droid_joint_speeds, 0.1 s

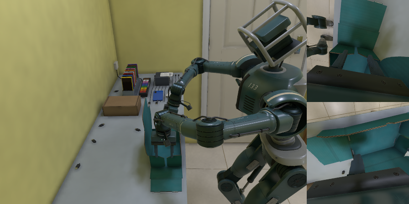R joints 82 41 -91 108 71 -71 67, 488 -113 99, 28 17 -94, -6 98 16, 0. L joints 96 26 -110 87 96 -72 -31, 504 104 83, 3 -2 -100, 100 -2 3, 60. Torso joints 376. Base. Camera 446 1042 874, 8 -88 -48, -100 -6 -7

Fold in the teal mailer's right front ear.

[0.07, 0.45, -0.05, 0.52, 0.37, -0.23, 0.06, 1.00, 0.01, 0.00, 0.01, 0.00, 0.01, -0.01, 0.00, 0.45, -0.008, 0.000, 0.000, 0.00]
